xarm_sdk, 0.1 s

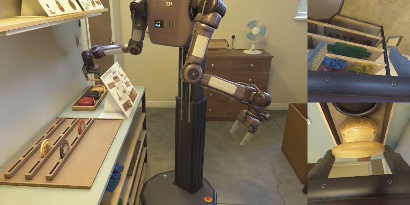R 83 -740 142, -36 -29 -89, 63 -78 0, 86. L 82 410 71, 35 -29 -89, 64 77 0, 110. Base. Camera 1152 887 696, -67 -64 -37, -68 73 -2
right.set_servo_cartesian([83.1, -739.6, 141.7, -179.8, 27.7, 38.9])
right.set_gripper_position(667)
left.set_servo_cartesian([81.9, 409.9, 70.8, 179.9, 27.3, 140.1])
left.set_gripper_position(850)
base.move(0.0, 0.0, 0.0)

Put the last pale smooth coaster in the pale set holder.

right.set_servo_cartesian([84.3, -740.5, 141.3, -179.8, 27.8, 39.0])
right.set_gripper_position(591)
left.set_servo_cartesian([82.6, 409.1, 71.2, 179.9, 27.2, 140.1])
base.move(-32.0, -23.2, 0.0)
